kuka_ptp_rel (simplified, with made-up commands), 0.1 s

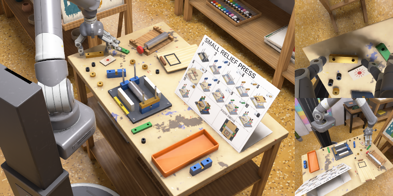R joints -46 48 -22 89 7 55 45, 586 314 36, 0 0 -100, 73 -69 0, 100, tips 0 -63 176, 30 123 159, 0 61 178, -30 124 157. Torso joints 778. Base. Camera -557 -835 1305, 57 41 -71, 58 -81 0

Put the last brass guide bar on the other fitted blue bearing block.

PTP_REL {A1 0.09, A2 0.43, A3 0.14, A4 -0.09, A5 0.25, A6 -0.40, A7 0.06}
GRIP(95.2)
SET_thumb({thumb_x 0.0, thumb_y 4.1, thumb_z 0.1})
SET_middle({middle_x 0.0, middle_y -4.7, middle_z 0.0})
